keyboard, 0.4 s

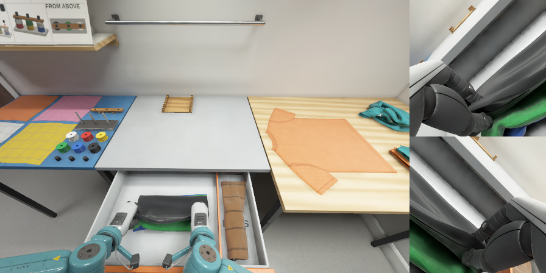R -21 599 197, 0 96 26, 1 -26 96, 0, tips 16 38 125, 23 51 126, 5 51 126. L -237 600 198, 0 97 26, -1 26 -97, 0, tips 15 -38 125, 22 -53 126, 5 -51 127. Base. Head 0 45. Camera 1292, 0 71 71, 100 0 0

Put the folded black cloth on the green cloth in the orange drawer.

R> f1 s2 k1 thumb -1 -3 1 index 0 2 1 middle 0 1 0 L> s2 k1 thumb 0 4 2 index 0 -2 1 middle 0 -1 0
